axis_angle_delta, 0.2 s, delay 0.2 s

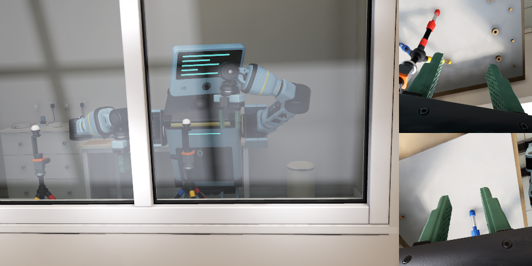R 433 -288 217, 0 -1 -100, -99 10 0, 38. L 433 141 379, 0 0 -100, 46 89 0, 56. Base. Camera 2051 221 643, -98 -12 -17, -11 99 -4

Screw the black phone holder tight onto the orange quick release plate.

right position: 0.0 0.0 0.0
left position: -0.2 9.8 -1.8; rotation: 0.01 0.03 1.00 15.9
base: 0.0 0.0 0.0
